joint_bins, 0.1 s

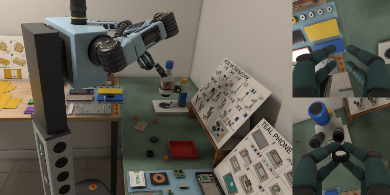R joints 110 1 -106 105 -105 99 58, 442 3 1086, 58 -35 -74, -66 -73 -18, 5, tips 19 -11 130, 19 10 130, -19 9 129, -19 -12 130. L joints 74 61 -73 115 -96 96 7, 434 242 1028, 0 0 -100, 71 -71 0, 18, tips 18 17 131, 19 -17 131, -19 -17 131, -19 17 131. Torso joints 769. Base. Camera -352 -959 1530, 56 69 -46, 79 -60 7

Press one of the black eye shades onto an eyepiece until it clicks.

128 128 128 127 128 128 128 0 128 128 128 128 129 129 128 128 128 128 128 128 128 128 128 128 128 128 128 41 128 128 128 128 128 128 128 128 128 128 128 128 128 128 128 128
